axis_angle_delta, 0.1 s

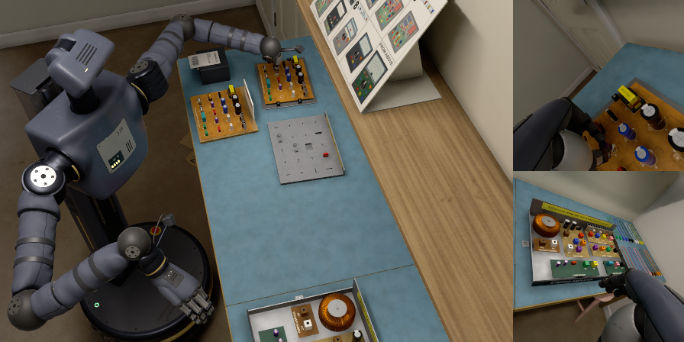R 544 -277 224, 0 0 -100, 100 0 0, 96, tips 15 -12 123, 21 106 124, 4 106 125, -13 107 122, -28 104 102. L 222 747 47, -3 5 -100, 47 -88 -6, 0, tips 16 -37 125, 16 -58 125, 7 -45 63, -10 -43 56, -22 -41 51. Base. Camera 1069 -729 1486, -35 53 -77, 87 50 -6

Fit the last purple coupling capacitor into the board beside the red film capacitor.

right position: 0.0 0.0 0.0
left position: 0.0 0.0 -0.1; rotation: -0.19 0.07 -0.98 1.3; thumb: 0.2 -1.6 -0.6; index: 0.3 1.7 -0.7; ring: 0.0 0.0 0.0; little: 0.0 0.0 0.0
base: 0.0 0.0 0.0
